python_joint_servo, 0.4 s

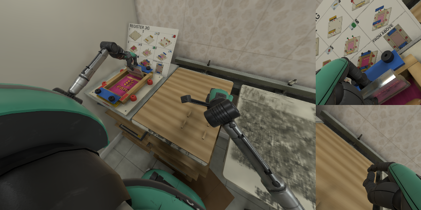R joints 39 14 -55 116 -11 -87 54, 484 49 897, 34 2 -94, 94 6 34, 0, tips 33 78 95, 29 110 122, 5 40 64, -10 38 58, -22 38 55. L joints 29 59 -2 78 57 -59 -10, 560 572 894, 13 9 -99, -99 -3 -14, 4, tips 15 -28 123, 23 -47 125, 6 -48 122, -10 -43 56, -22 -42 51. Torso joints 229. Base. Head 33 44. Camera 110 67 1278, 51 38 -77, 54 -84 -5
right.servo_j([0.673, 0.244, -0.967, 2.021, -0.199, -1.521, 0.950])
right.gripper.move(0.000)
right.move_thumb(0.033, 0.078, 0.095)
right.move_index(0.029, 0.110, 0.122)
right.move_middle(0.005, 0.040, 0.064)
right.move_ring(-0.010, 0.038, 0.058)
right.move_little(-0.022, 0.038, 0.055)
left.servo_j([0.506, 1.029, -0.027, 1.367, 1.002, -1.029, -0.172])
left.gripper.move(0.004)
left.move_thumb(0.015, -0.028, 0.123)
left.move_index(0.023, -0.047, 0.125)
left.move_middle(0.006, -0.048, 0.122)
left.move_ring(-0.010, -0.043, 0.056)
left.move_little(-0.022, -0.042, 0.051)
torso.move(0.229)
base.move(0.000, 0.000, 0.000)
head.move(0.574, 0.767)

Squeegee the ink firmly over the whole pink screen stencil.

right.servo_j([0.676, 0.241, -0.967, 2.018, -0.199, -1.523, 0.949])
right.move_index(0.028, 0.109, 0.122)
right.move_ring(-0.010, 0.037, 0.059)
right.move_little(-0.022, 0.038, 0.054)
left.servo_j([0.386, 1.059, 0.036, 1.425, 1.031, -1.025, -0.154])
left.gripper.move(0.000)
left.move_thumb(0.019, -0.061, 0.110)
left.move_index(0.018, -0.030, 0.116)
left.move_middle(0.004, -0.035, 0.115)
